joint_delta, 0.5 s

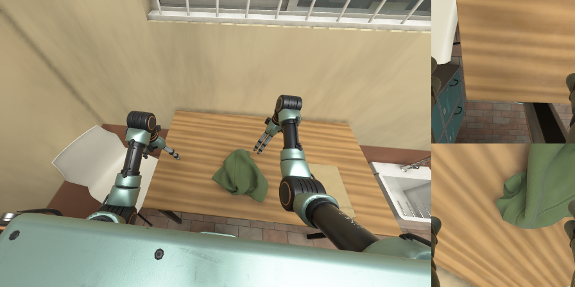R joints 34 -3 71 3 -105 -142, 589 -191 202, 0 9 -100, -81 58 6, 126, tips 0 -74 146, 12 73 147, -12 73 147. L joints 10 12 106 13 -115 94, 455 293 201, 0 0 -100, 0 -100 0, 126, tips 0 75 145, 12 -74 147, -12 -74 147. Torso joints 881. Base. Camera 125 8 831, 56 6 -83, 10 -99 0

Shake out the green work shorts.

R505483457501544641473t500517500i500484500m500484500 B500500500
